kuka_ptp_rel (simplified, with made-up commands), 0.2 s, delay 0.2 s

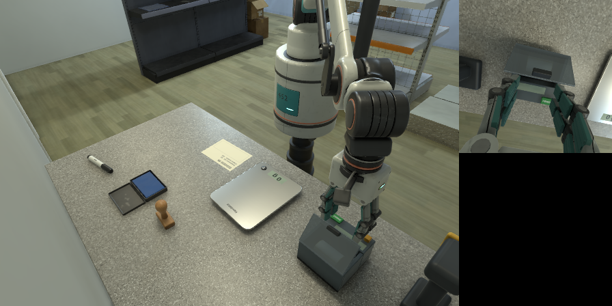R joints -45 60 117 0 90 -135, 603 571 128, 0 0 -100, 0 -100 0, 62. Torso joints 257. Camera 1006 738 625, -47 -63 -62, -77 63 -7

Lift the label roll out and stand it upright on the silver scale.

PTP_REL {A1 0.71, A2 1.13, A3 -2.53, A4 0.00, A5 0.01, A6 -0.70}
